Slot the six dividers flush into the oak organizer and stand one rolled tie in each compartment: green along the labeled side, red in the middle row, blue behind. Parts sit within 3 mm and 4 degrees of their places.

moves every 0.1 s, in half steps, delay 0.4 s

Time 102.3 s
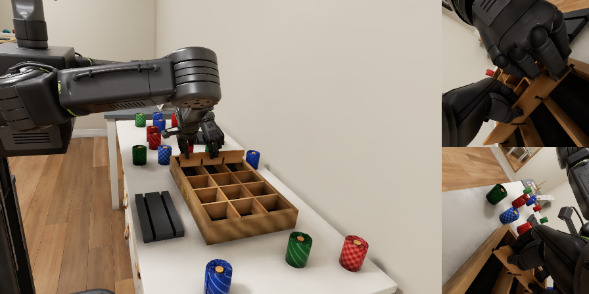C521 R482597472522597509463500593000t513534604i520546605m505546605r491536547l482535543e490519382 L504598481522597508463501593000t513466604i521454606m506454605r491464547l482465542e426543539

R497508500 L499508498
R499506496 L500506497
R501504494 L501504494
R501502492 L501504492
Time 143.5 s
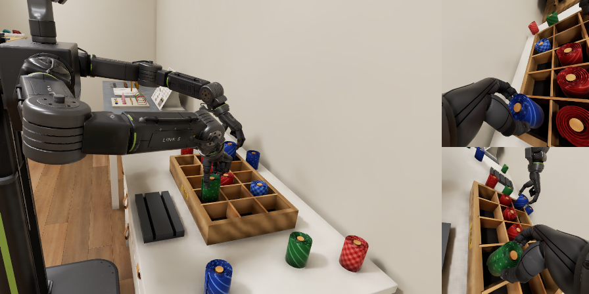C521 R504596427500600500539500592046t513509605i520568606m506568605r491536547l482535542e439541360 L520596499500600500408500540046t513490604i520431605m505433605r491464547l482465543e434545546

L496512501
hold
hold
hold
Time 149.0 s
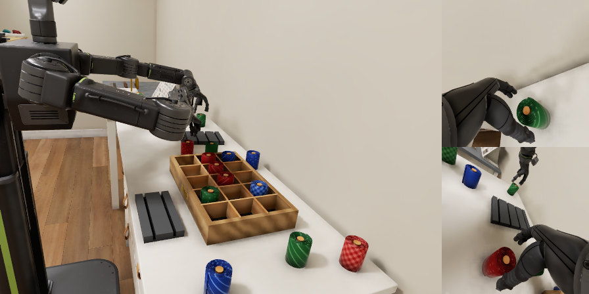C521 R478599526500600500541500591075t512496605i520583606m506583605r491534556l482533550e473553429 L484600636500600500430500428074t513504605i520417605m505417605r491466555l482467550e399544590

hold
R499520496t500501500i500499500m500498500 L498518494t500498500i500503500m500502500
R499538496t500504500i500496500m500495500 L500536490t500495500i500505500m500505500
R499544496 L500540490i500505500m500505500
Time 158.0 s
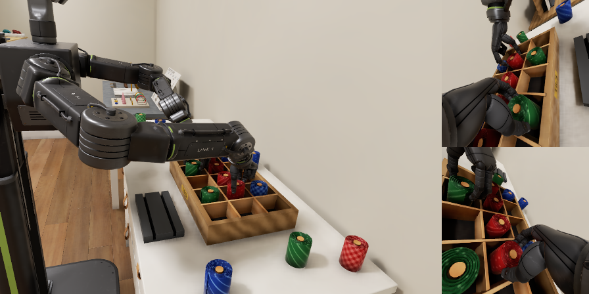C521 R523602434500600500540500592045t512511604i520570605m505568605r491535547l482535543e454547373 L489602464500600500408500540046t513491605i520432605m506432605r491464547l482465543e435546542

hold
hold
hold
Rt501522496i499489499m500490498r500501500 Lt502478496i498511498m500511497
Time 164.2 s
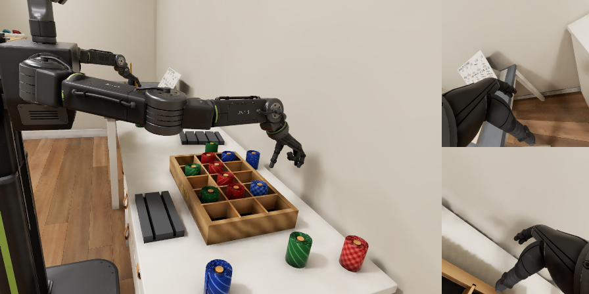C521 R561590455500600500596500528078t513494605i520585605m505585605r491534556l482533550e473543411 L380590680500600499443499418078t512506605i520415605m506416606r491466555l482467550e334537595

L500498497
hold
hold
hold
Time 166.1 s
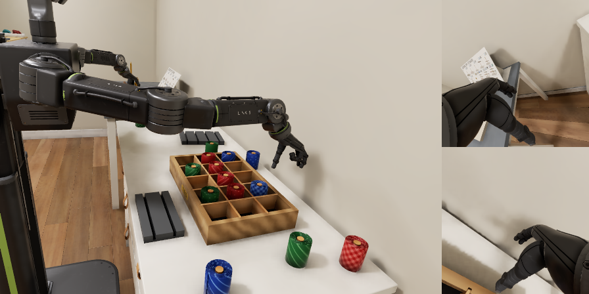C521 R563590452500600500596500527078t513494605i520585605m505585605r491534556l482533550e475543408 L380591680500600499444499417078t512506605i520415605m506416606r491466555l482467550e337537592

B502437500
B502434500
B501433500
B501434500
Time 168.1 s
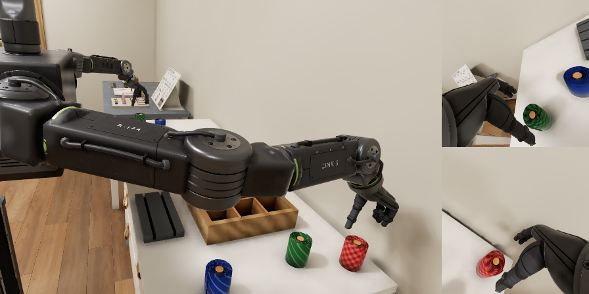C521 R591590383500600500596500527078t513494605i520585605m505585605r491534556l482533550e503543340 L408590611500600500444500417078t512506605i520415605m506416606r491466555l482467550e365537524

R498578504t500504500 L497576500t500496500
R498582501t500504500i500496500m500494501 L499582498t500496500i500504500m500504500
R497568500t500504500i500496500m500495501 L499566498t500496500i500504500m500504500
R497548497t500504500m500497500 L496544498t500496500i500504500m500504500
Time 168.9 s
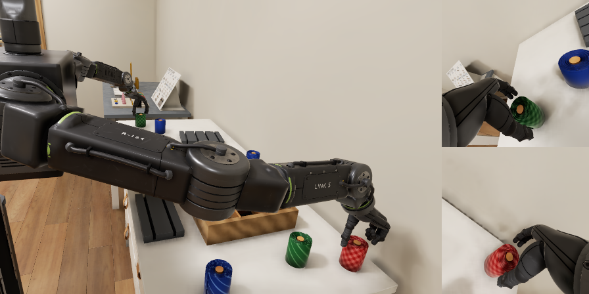C521 R591605384500600500596500528063t513501605i520577606m505576606r491534556l482533550e502550344 L408605611500600500444500417063t513499605i520423606m506422606r491466555l482467550e370539526

Rt500499500i500500499m500502501r500500501 Lt500503500i500499500m500499501r500500501l500500501
Lm500499500
Ri500501500m500502500
Rt500501500i500496501m500497500 Lt500499500i500502500m500503500
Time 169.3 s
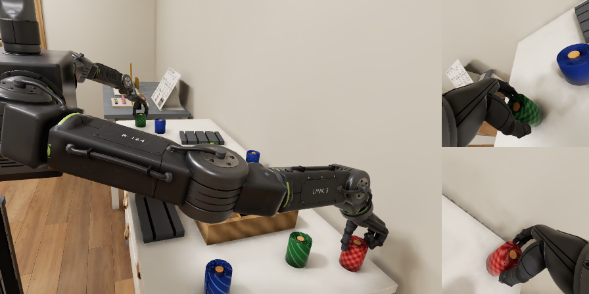C521 R591606384500600500596500527057t513505605i520575606m505574605r492534555l482533550e502551344 L408606611500600500444500417055t513494605i520426606m506425605r491466555l482467549e370540526

Rt500503500i500493501m500495500r500500499 Li500504500m500505500
Ri500495500m500495500 Lm500505500
Rt500503500i500496500m500495500 Li500504500m500505500
Rt500503500i500496500m500495500 Lt500498500i500504500m500505500
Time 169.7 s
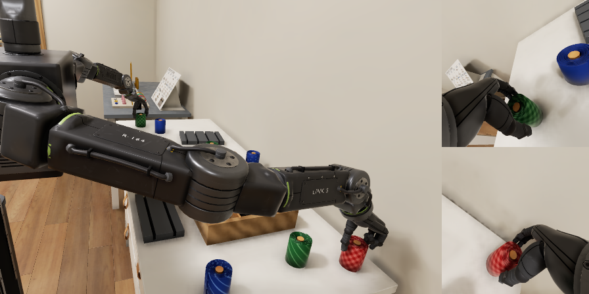C521 R591606384500600500596500527058t513504605i520575605m505575605r492534556l482533550e502551344 L408606611500600500444500417058t513496605i520425606m506425605r491466556l482467550e370540526

Rt500498500i500501500m500495500 Li500504500m500505500
Ri500501500m500495500 Lt500503500i500504500m500500499
Rt500504500i500498500m500498500 Lt500492500m500504499r500500499l500500499
Rt501516499i499492499m500494498r500500498l501500499 Lt501480498i499507499m500508498r500500497l500500498
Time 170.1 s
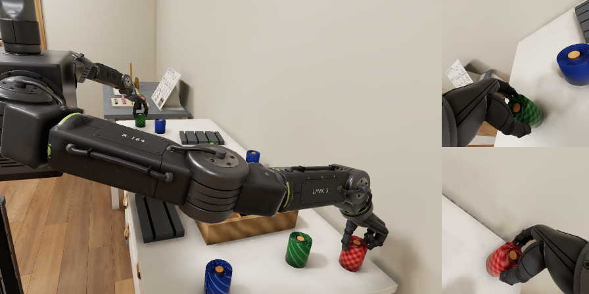C521 R591606384500600500596500527050t513506605i520570606m505569605r492534555l482533550e502551344 L408606611500600500444500417051t513493605i520430606m506431605r491466556l482467550e370540526

Rt501526496i499487498m500490496l501500498 Lt502471495i499511498m499513497l501500498
R497498497t502528495i499487498m500487496r500500497 L499494498i499512498l501499498
R497488497t502528495i499485498m500485496l500500498 L500474497t502473494i499515498m500515496r500500498l501499498
R497474497r500500498l500500498 L500446497r500500498
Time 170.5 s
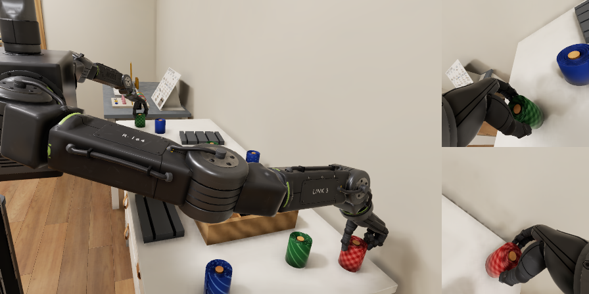C521 R591606384500600500596500527048t513507605i520568606m505566606r492534555l482533549e502551344 L408606611500600500444500417048t513493605i520432606m505433605r491466555l482467549e370540526

R497460497r500500498 L501414494500506500500r500500498l500500498
R497448497t501528494r500500498l500500498 L503390487500512500500r500500498l500500498
R497438497500498500500 L517390463500522500500
R496430498500492500500m500486496r500500498l500501498 L532402435500528500500r500499498l500500498
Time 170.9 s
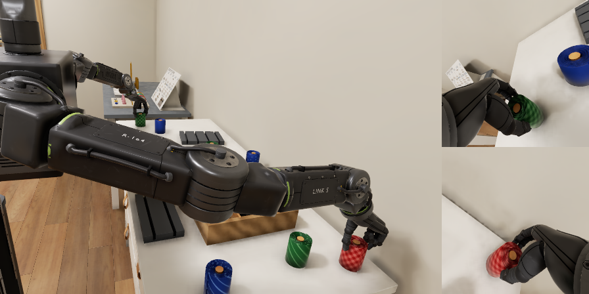C521 R591606384500600500596500527046t513508605i520567605m505565605r492534552l482533547e502551344 L408605611500600500444500417046t513491605i520432605m505433605r491466552l482466547e370540526

R491424502500486500500 L548432407500534500500
R482424507500480500500e498464478 L558462388500536500500
R467432514500476500500r500501499l500501499 L565484377500536500500r500499498l500499499e451504475
R451446522500474500500 L569494372499538498500e461506478
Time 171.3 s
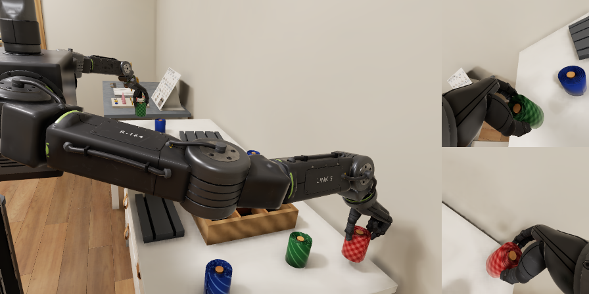C521 R591596384500600500596500529046t512508605i520567605m505565605r492533550l482533545e502547342 L411587607499600500436499423046t513492605i520433605m506434605r492466550l482466545e362537524

R437464528501474502500 L572498369499538498500e471510483
R430480531501472502500 L572498369499538498500e477504488
R427492534501472502500t503528494r500501499 L572500369497538500500
R425498535501472502500 L570500368497538500500
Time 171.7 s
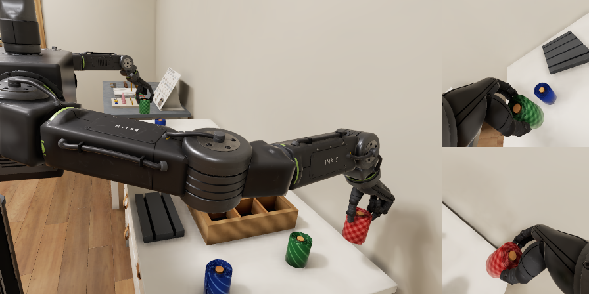C521 R588586386501600500592500538046t512508604i520567605m505565605r492534548l482535544e502543339 L419583592499600501424500435046t513492605i520433605m506434605r492465548l482466543e355536520

R425498535501474502500 L570500368496538498500
R424498536501474502500 L570500368496538498500
R424498536501472502500t502528495r499501499 L570500368497538500500
R424500536501472502500 L572500369497538500500
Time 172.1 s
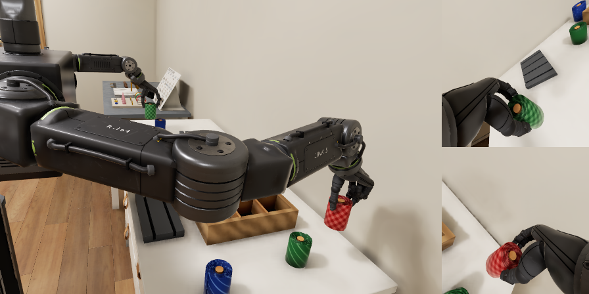C521 R576583392501600500585500553046t513508604i520567605m505565605r492535548l482535543e500541329 L432583570499600501411500454046t513492605i520433605m506434605r492464547l482465543e350537517

R424500536501472502500 L572500369497538500500
R425500535501472502500 L572500369497538500500
R425500535500472500500 L570500368497538500500
R425500538500472500500 L570500368499538498500
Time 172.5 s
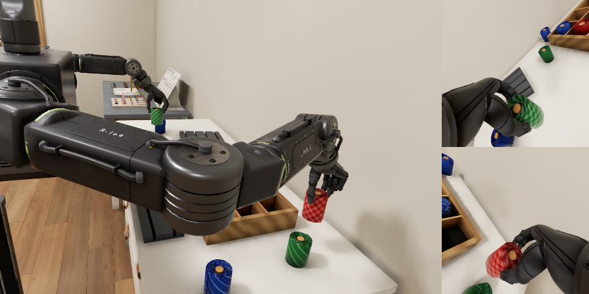C521 R564582398501600500576500565046t513508604i520567605m505565605r491536547l482535543e498542325 L444582550499600501404500473046t513492605i520433605m506434605r492464547l482465543e351536518

R425500538500474503500 L569500369497538500500
R424500536500474503500e500500500 L569500369497538500500
R425500535501474502500e501496502 L570498371497536500500
R425500535501472502500 L570498371499536498500
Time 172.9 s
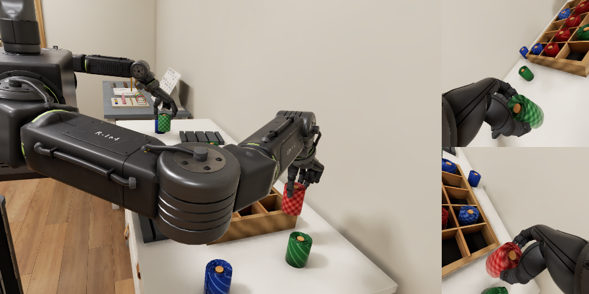C521 R552583404501600500565499576046t513508604i520567605m505565605r491536547l482535543e497543322 L456583529500600501400500493046t513492605i520433605m506434605r492464547l482465543e358536522

R430502534501474502500 L569498372499536498500e604500524
R436508532500476500500e503500507 L567500373499536498500e611496516
R446518526500480500500e502508506 L565506377499536498500e615494512
R460526517500482500500e501514504 L558514388499534498500
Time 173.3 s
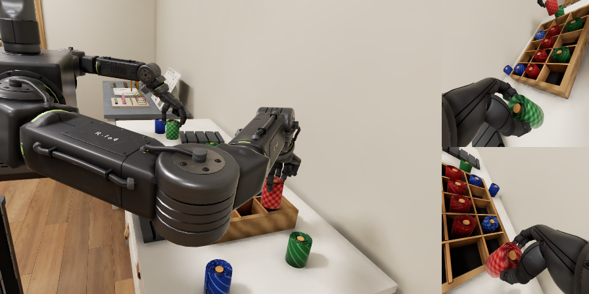C521 R542583409500600500555500584046t513508604i520567605m505565605r491536547l482535543e497543322 L466583512499600500401499511046t513492605i520433605m506434605r492464547l482465543e367536525

R475530510e500518503 L543528416500526500500
R487528503 L525538449500516500500
R493520501 L510534474
L502520490499504498500
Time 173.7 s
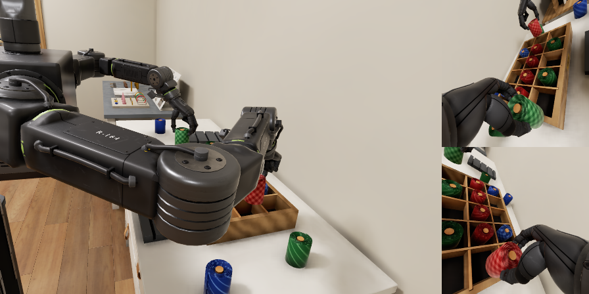C521 R532585415500600500542500591046t513508604i520567605m505565605r491536547l482535543e497543323 L478584490500600500406500533046t513492605i520433605m506434605r492464547l482465543e389536529

hold
hold
hold
hold
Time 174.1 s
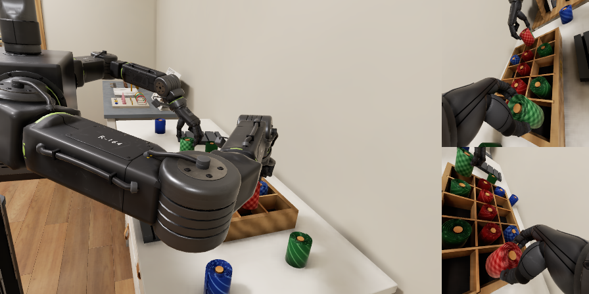C521 R530589415500600500540500592046t513508604i520567605m505565605r491536547l482535543e497545323 L482589483500600500408500539046t513492605i520433605m506434605r492464547l482465543e395537528

hold
hold
L498498501
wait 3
R500518503 L499518498
R502538506 L500538497
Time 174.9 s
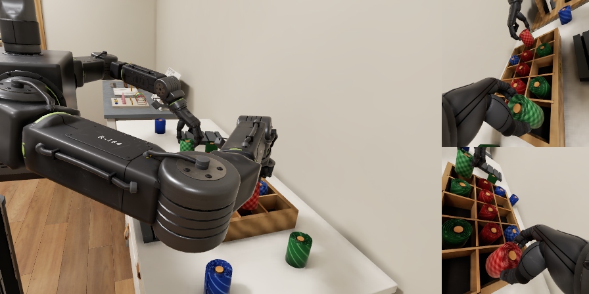C521 R530589415500600500540500592046t513508604i520567605m505565605r491536547l482535543e497545323 L482589483500600500408500540046t513492605i520433605m506434605r492464547l482465543e395537528

R501554507 L500554497
R500560503 L500560497
R497554500t503529495 L499554498
R497546497 L497546500
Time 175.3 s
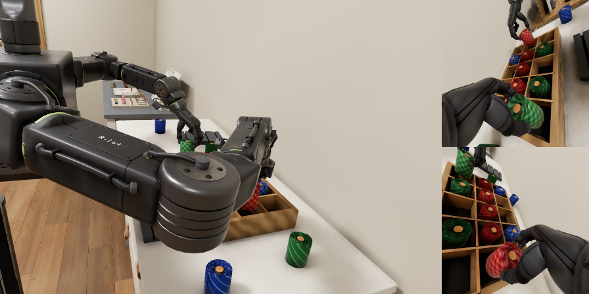C521 R530590416500600500540500592046t513508604i520567605m505565605r491536547l482535543e497546323 L482591484500600500408500540046t513492605i520433605m506434605r492464547l482465543e395537528

R497534497 L497534500
R499522498 L499524498
R497512500
hold
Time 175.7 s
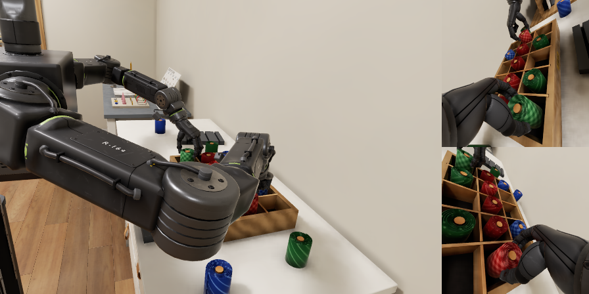C521 R531600416500600500540500592046t513508604i520567605m505565605r491536547l482535543e497550324 L482600483500600500408500540046t513492605i520433605m506434605r492464547l482465543e397540528

hold
hold
R499500498
hold
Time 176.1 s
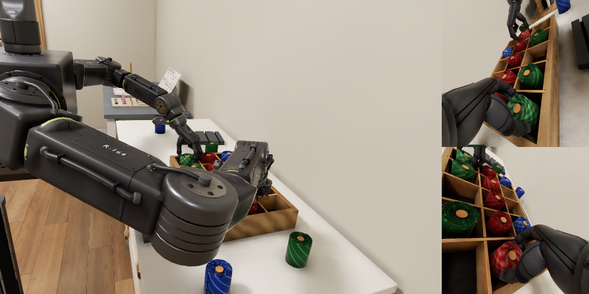C521 R531604416500600500540500592046t514508605i520567605m505565605r491536547l482535543e497552325 L482604483500600500408500540046t513492605i520433605m506434605r492464547l482465543e398542528

Rt501515499i499493499m499493499 Lt501486498i499507499m500508498
R497498500t501500500i500500501m500499500 Lt499500500i500501500m500501500
Rt500499500i500501500m500501500 L497496500t500501500i500499500m500499500
Rt500499500i500502500m501502500 Lt500501500i500498500m500498500
R499498498t500499500i500502500m500502500 Lt500501500i500497500m500497500
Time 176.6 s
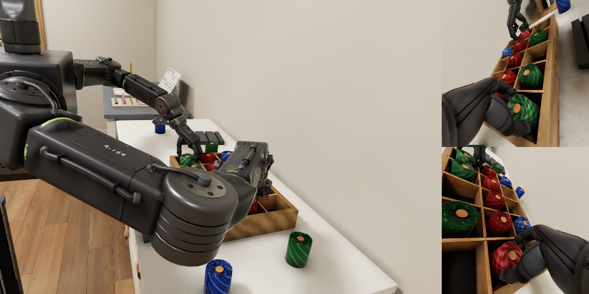C521 R531604416500600500540500592046t513507605i520567605m505565605r491536547l482535543e497552325 L482604483500600500408500540046t513492604i520433605m506434605r492464547l482465543e398542528

Rt500498500i500503500m500503500 L499498498t500501500i500497500m500497500
Rt500494500i500508500m500510500r500499503l500499502 Lt500506500i500492500m500492500r500500501l500500501
Rt499494500i500509500m500511500 Lt500506500i500492500m500491500r500502505l501502505
Rt499496500r500499506l501498505 Lt500504500l500501504
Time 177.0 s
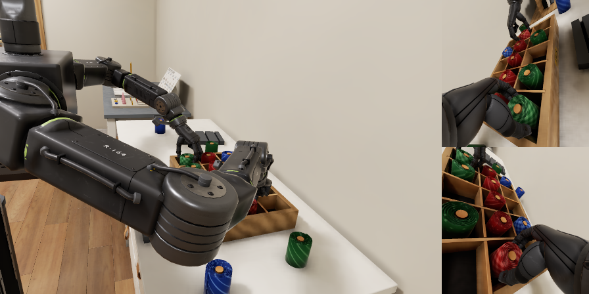C521 R530604416500600500540500592051t514505605i520569606m505567605r491536547l482535543e497552325 L482604484500600500408500540051t513495604i521430605m506432605r492464547l482465543e397542528

Rt499500500l500500503 Lt500499500i499499500m500498500r500501503l500501502
R499494498t500497500i500504500m500509500l500500503 L499484498t500504500i499495500m500494500r500500502l500500501
R499484498t500497500m500510500r500500502 L499462498l500500501
R499474498m500510500 L493438513500496500500r500500502
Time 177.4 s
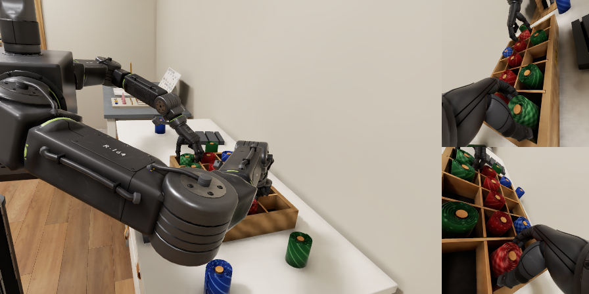C521 R531604416500600500540500592064t513499605i520577606m505575605r491535549l481534545e497552325 L482604484500600500408500540064t513500604i521423606m506424605r492466550l482467546e397542528

R497464500m500502500l501500501 L482422538500490500500r500500502l500500501
R499456496m500498500r500500501 L469430569500484500500l501500501
R502450493 L456454598500480500500r500500502l501500501
R512450483l500499501 L448476617500478500500r500500501l500500501
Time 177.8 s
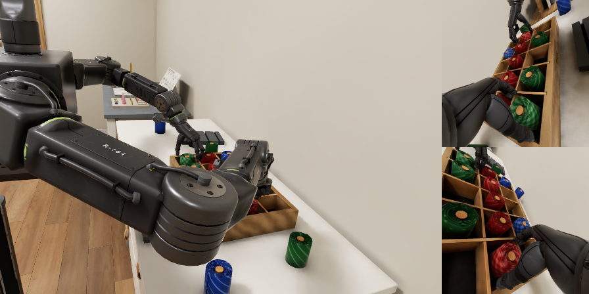C521 R531602416500600500540500592075t513496605i520582606m506585605r491534554l481534549e497551324 L482599484500600500408500540074t513504604i520417605m506418605r492466553l481467548e396541528

R521456472r500499501 L446492627500478500500l500500501
R531466462 L445496629501478502500
R538476451 L445498629501478502500
R540486447e492490481 L445498629501478502500
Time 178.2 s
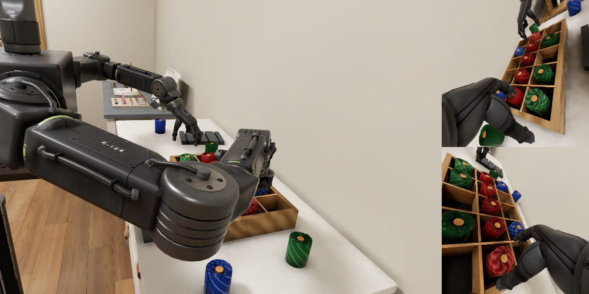C521 R531595415500600500540500592074t513496605i520582606m506583605r491534555l482533549e497548323 L477590497500600500405500530074t513504604i520417605m506417605r492466555l482467549e384538528

R541492446e492490481 L445498629502478499500
R544496446e492490481 L444500631502478499500
R544500446 L444500631503478500500
R544500446 L444498631501478502500
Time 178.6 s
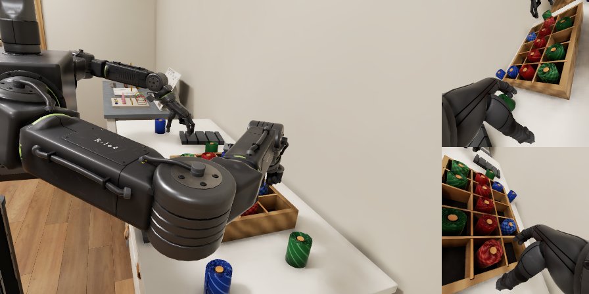C521 R536590410500600500540500592074t513496605i520582606m506583605r491534556l482533550e496547321 L469590516500600499402500520074t513504604i520417605m506417605r492466555l482467550e374538527

R543500445 L445498629501478502500
R543500445500502500500 L444498631500478500500
R543500445 L444498631502478499500
R543502445 L444498631503478500500
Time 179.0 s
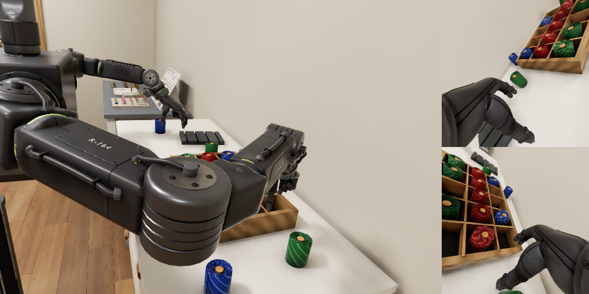C521 R543590402500600500540500592074t513496605i520582606m506583605r491534556l482533550e495545318 L460590537500600500400500508074t513504604i520417605m506417605r492466555l482467550e366537525

R541506446 L445498629503476500500
R538514451 L445498629501476502500
R533522458 L445500629501478502500
R522530470 L448508623503478500500
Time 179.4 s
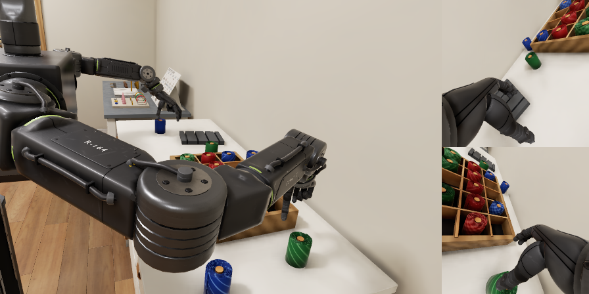C521 R550590393500600500541500591074t513496605i520582606m506583605r491534556l482533550e494546315 L452590558500600499400500496074t513504604i520417605m506417605r492466555l482467550e364537524

R513536481 L451522614503480500500e559506516
R505536491 L463540587503482500500e558508515
R501532494 L476554553503486500500e546510509
R499524496 L489548524503490500500e528510506
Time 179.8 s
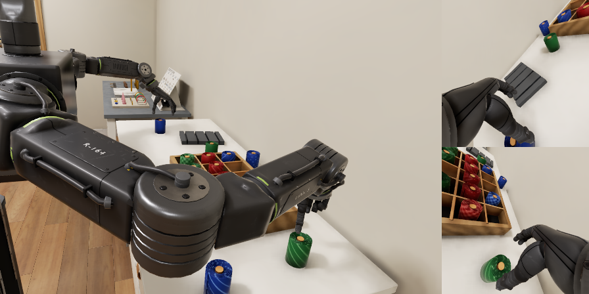C521 R557593386500600500541500591074t513496605i520582606m506583605r491534556l482533550e493547315 L443590580500600499401500484074t513504604i520417605m506417605r492466555l482467550e367537525

L495532507e514506504
hold
hold
R499500498
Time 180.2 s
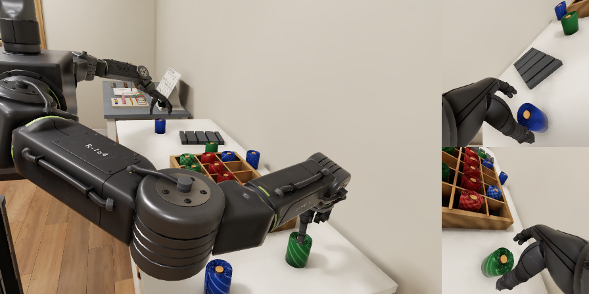C521 R558599384500600500541500591074t513496605i520582606m506583605r491534556l482533550e493549315 L437598593501600499403500474074t513504604i520417605m506417605r492466555l482467550e377539527

hold
hold
hold
hold
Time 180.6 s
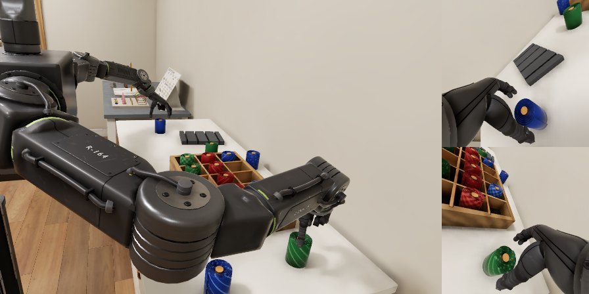C521 R558599384500600500541500591074t513496605i520582606m506583605r491534556l482533550e493549315 L437600594500600500404500473074t513504604i520417605m506417605r492466555l482467550e377539528

L499498496
hold
hold
L500496497
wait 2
R499520498t500503500i500499500m500497500 L499518498t500496500i500503500m500504500
R499538498t500505500i500497500m500495500 L499536498t500495500i500504500m500506500
R499542498 L500542497t500495500i500504500
R497532497t500504500i500498499m500495500 L500532497t500496500i500504500m500504500
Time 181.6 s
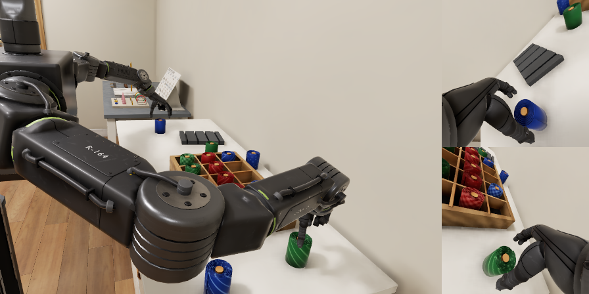C521 R558599384500600500541500591074t513496605i520582606m506583605r491534556l482533550e493549315 L437600594500600500404500473074t513504604i520417605m506417605r492466555l482467550e377539528

R497518497t500503500i500498499 Lt500496500i500501500
R497508497i500497500 Lt500487500i500506500m499507500r500500498l500500499
Rt500504500i500499500m500498500 Lt500497500i500501500m500502500r499500500l500500501
Rt500513500i499495501m500494500r500500498l501500498 Lt500502500m500499500r500500501
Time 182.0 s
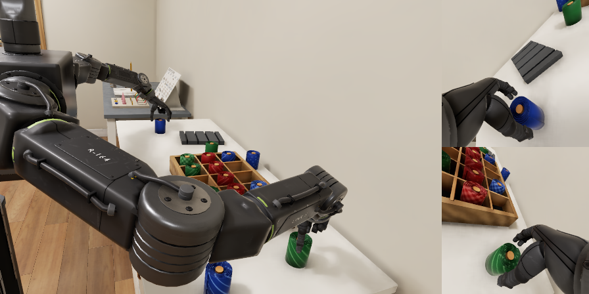C521 R558605384500600500541500591066t513500605i520579606m506579605r491534556l482533550e493551316 L437605594500600500404500473064t513499605i520422606m506423605r492466555l482467550e379541528

Rt499500500i500499500m499500500r500501500l501500500 Lt500507500r500500501
Rt500497500m500502500 Lt500504500
Rt500498500i500497500m500496500r500500501l500500501 L499498498t500496500i500504500m500505500
Rt500498500m500495500 Lt500496500
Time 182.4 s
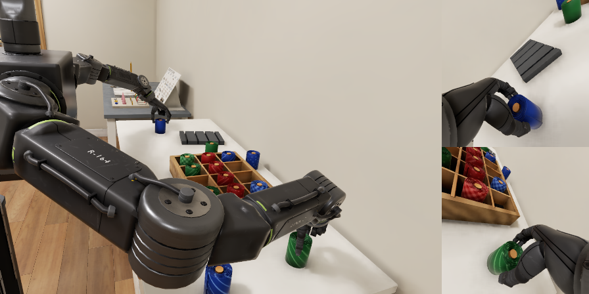C521 R558606384500600500541500591059t513504605i520577605m505575605r491534556l482533550e493552316 L437606594500600500404500473053t513492605i520425606m505427605r491466555l482467550e379541528

Ri500496500 Lt500496500i500504500m500505500
Rt500498500i500497500m500495500 Lt500496500i500504500m500505500
Rt500498500i500497500m500495500 Li500504500m500505500
Ri500496500m500495500 Lt500501500i500504500m500499500
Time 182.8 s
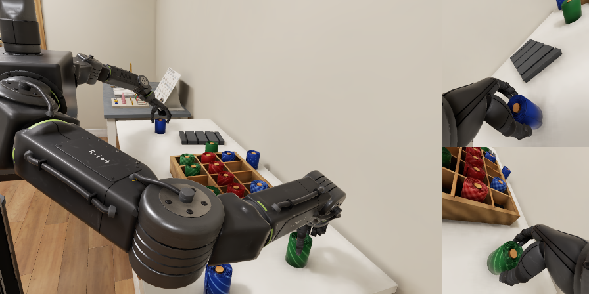C521 R558606384500600500541500591054t513506605i520573606m505571605r491534556l482533550e493552316 L437606594500600500404500473053t513494605i520427606m505429605r492466556l482467550e379541528

Rt500498500i500496500m500494500 Lt500497500i500501500m500502500
Ri500496500m500494500 Lt501485499i500505500m500507499r500500498l501500498
Ri500495500m500499500 Lt501474496i499510499m500512498
Rt500498500i500495500 Lt502472494i499513498m500513496r500500497
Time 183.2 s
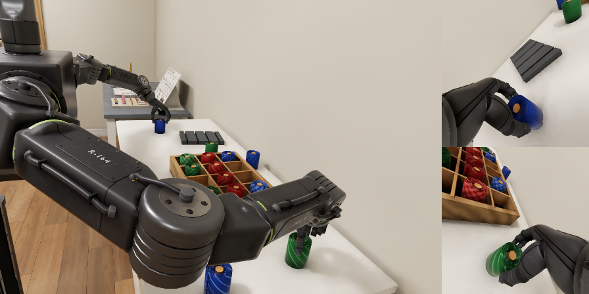C521 R558606384500600500541500591051t512504605i520569606m505566606r491534556l482533550e493552316 L437606594500600500404500473050t513493605i520430606m505431605r492466556l482467550e379541528

Ri500494500 Lt502472494i499515498m499515496l501500498
Rt500505500i500497499m500496499 Lr500500498
Rt501517500i499493498m500491497r500500498l500500498 Lr500500498l500500498
Rt502528498i499489497m500487496l501500498 Lr500500498l500500498
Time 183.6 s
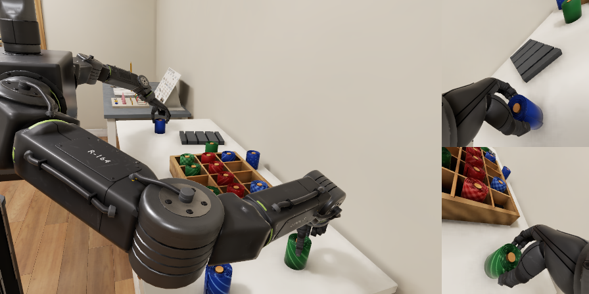C521 R558606384500600500541500591050t512501605i520564606m505563606r491534556l482533550e493552316 L437606594500600500404500473046t513490605i520431606m505432605r492466554l482467549e379541528

R499494498t502528497i499486497m500488496r500500497 L499484498
R497484500t502528497i499486497m500488496l501500498 L499458498r500500498l500500498
R499470498i498485497r500500498 L500424497500502500500
R497460497r500500498l500500498 L502394493500506500500
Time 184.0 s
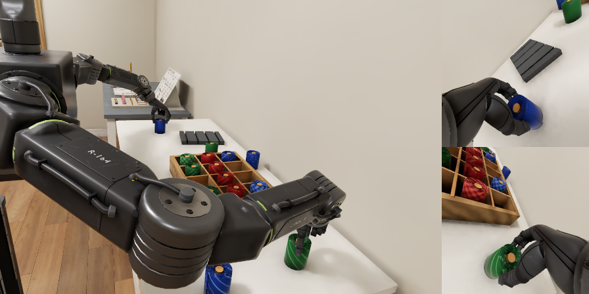C521 R558606384500600500541500591046t512502605i520562605m505561605r492534555l482533549e493552316 L437606594500600500404500473046t513490605i520431605m505432605r492466552l482467547e379541528

R497450497m499488496r500500498l500500498 L515384475500510500500t501472494r500499498l500499499
R497444497 L537396447500514500500
R497436500r500500498l500501498 L560422418500516500500
R494432499e502472496 L576454397500518500500
